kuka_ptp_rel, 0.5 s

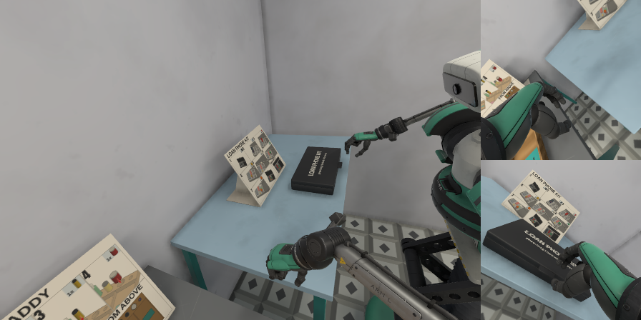R joints 68 134 -90 135 22 0 68, 348 -463 133, 38 0 -92, 92 0 38, 29, tips 15 25 124, 23 69 125, 6 69 125, -10 41 66, -22 39 59. L joints 73 88 -68 124 72 -55 26, 469 301 134, -1 1 -100, -97 26 1, 34, tips 15 -22 124, 24 -72 126, 6 -71 125, -10 -40 66, -21 -39 59. Torso joints 230. Base. Camera 346 658 669, 45 -77 -44, -89 -44 -15

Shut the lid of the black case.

END
